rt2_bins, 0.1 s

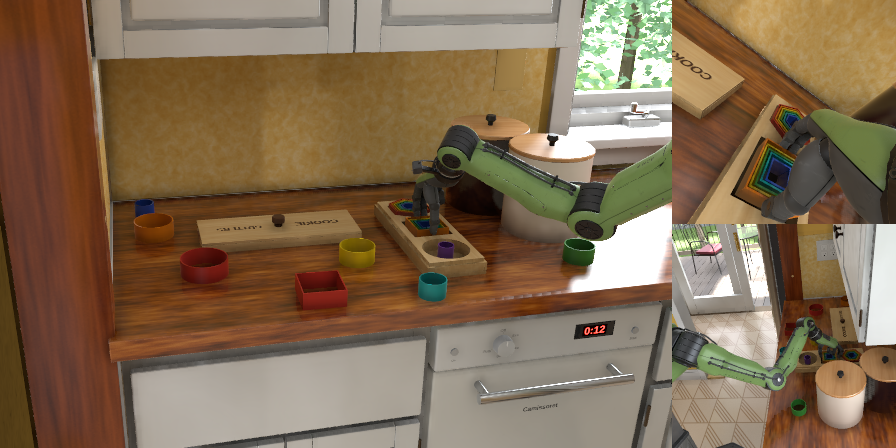R 551 -487 50, -1 0 -100, 38 -92 0, 68, tips 16 5 124, 24 88 125, 7 89 125, -11 43 56. Base. Camera 495 1102 710, 14 -91 -39, -99 -17 2

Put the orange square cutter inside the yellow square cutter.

0 128 128 128 128 128 128 76 128 125 128 128 130 128 128 130 128 128 127 128 128 128 128
